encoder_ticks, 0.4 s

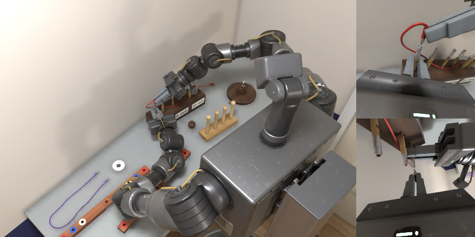R joints 79 36 -92 95 -29 5 74, 608 -52 161, 26 78 -57, -95 31 0, 6. L joints 41 10 -88 90 51 -42 -149, 615 -41 91, 93 -33 -18, -33 -94 0, 11. Torso joints 744. Base. Camera -201 540 1246, 48 -42 -77, -65 -76 1
2942,2453,999,3129,1723,2100,2895,6,2512,2163,1042,3072,2628,1567,352,11,744,0,0,2048

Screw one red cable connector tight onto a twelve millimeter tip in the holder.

2931,2450,997,3121,1730,2099,2885,0,2512,2163,1042,3072,2628,1568,352,8,744,0,0,2048
